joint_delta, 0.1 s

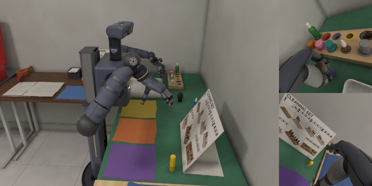R joints 115 100 -57 125 -76 105 -153, 299 -419 356, 0 0 -100, 100 0 0, 96, tips 15 -12 123, 21 106 124, 4 106 125, -13 107 122, -28 104 102. L joints 85 115 -100 106 63 -44 51, 341 645 60, 7 -7 -99, -71 -71 0, 16, tips 15 -31 124, 24 -61 126, 6 -62 126, -9 -41 57, -21 -40 52. Torso joints 605. Base. Camera 299 -1293 842, -7 89 -45, 100 8 -1

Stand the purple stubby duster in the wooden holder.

L496511552511534458472485t501488497i499507498m500505498r499499499l500500500 B500500500
